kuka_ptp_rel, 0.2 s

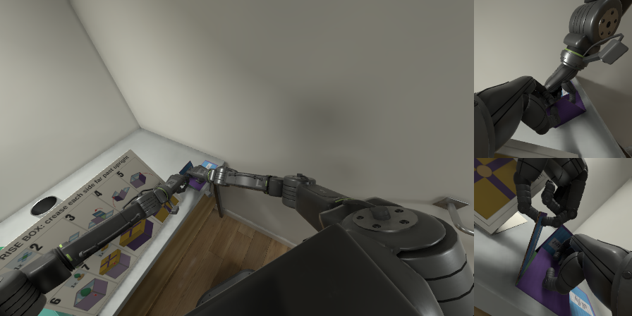R joints 38 24 -66 69 18 -9 30, 603 -34 16, 37 28 -89, 71 53 46, 9, tips 14 25 90, 14 57 92, 6 37 62, -8 34 56, -18 32 50. L joints 51 32 -85 87 14 -15 49, 550 2 64, 27 -32 -91, -64 64 -42, 0, tips 14 -33 91, 16 -42 92, 6 -37 53, -9 -36 47, -18 -35 43. Torso joints 778. Base. Head -26 49. Camera 124 -34 666, 59 -29 -75, -44 -90 0

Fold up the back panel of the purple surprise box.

R: PTP_REL {A1 1.61, A2 -0.04, A3 -2.31, A4 -0.51, A5 1.81, A6 -1.29, A7 0.20}
R: GRIP(10.8)
R: SET_thumb({thumb_x 0.0, thumb_y -1.1, thumb_z 0.5})
L: PTP_REL {A1 0.12, A2 -0.06, A3 -0.09, A4 -0.12, A5 0.11, A6 0.04, A7 0.00}
